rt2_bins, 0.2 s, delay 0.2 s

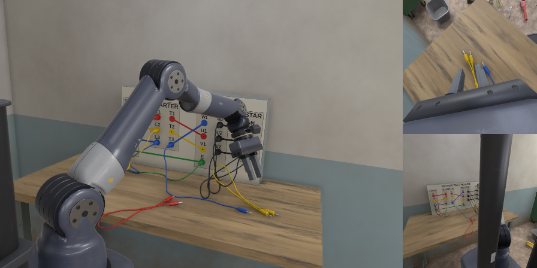R 540 -323 120, -23 -44 -87, -89 45 0, 28. Base. Camera -459 -458 503, 92 30 -25, 32 -94 5

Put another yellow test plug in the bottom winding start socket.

0 126 119 121 128 128 133 210 128 128 128
